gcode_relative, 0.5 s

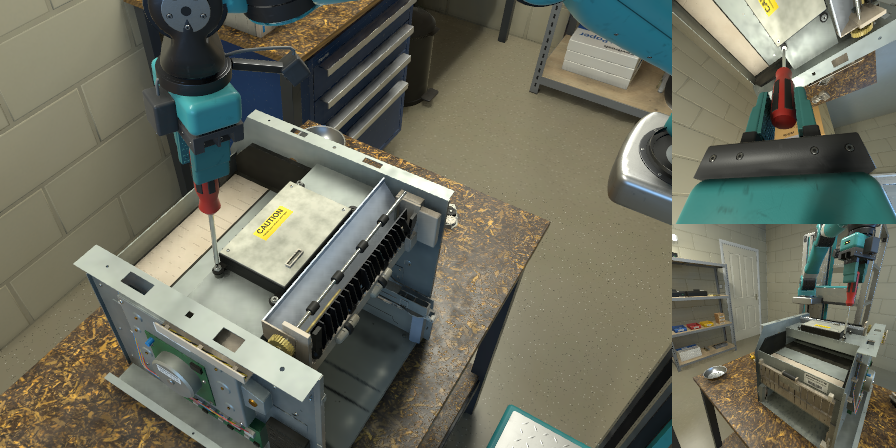R 673 323 499, 6 5 -100, -91 40 -3, 27. Camera 278 664 941, 38 -57 -73, -83 -55 0

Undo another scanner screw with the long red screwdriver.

G91 G1 X0.1 Y-0.1 Z-6.8 A0.2 B-0.2 C-0.1 S17.0
